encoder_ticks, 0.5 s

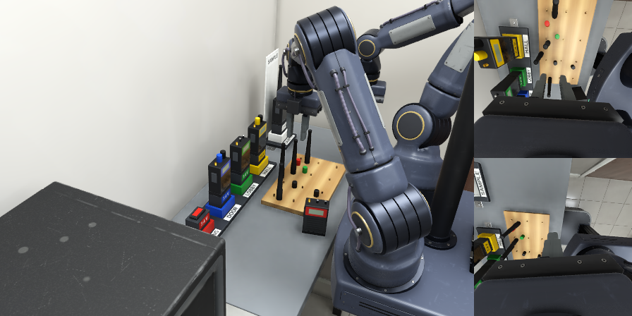R joints 23 -18 10 136 -19 59 -104, 231 -294 172, 0 0 -100, -98 -17 0, 0. L joints -43 45 12 86 -22 68 153, 358 -132 179, 0 0 -100, -100 3 0, 27. Torso joints 539. Base. Camera 17 915 763, 38 -77 -52, -89 -45 1
2311,1838,2158,3590,1829,2718,860,0,1559,2559,2187,3031,1795,2818,3789,27,539,0,0,2048

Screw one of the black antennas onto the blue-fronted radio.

2318,1829,2140,3593,1822,2719,839,0,1521,2675,2173,2890,1796,2836,3814,27,540,0,0,2048
